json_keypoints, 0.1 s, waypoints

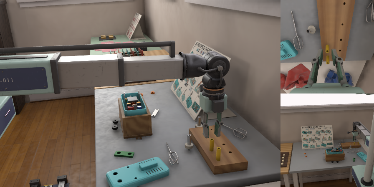R 818 -17 101, 0 0 -100, 100 1 0, 27. Base. Camera 493 -791 562, 12 93 -36, 99 -14 -5
{"arm": {"points": [818.0, -16.8, 220.5, 794.6, -16.7, 100.5, 841.6, -16.3, 100.5]}, "base": [0.0, 0.0, 0.000]}

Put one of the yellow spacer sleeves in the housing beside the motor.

{"arm": {"points": [818.2, -14.2, 210.5, 794.9, -14.8, 90.5, 841.8, -14.3, 90.5]}, "base": [0.0, 0.4, 0.000]}
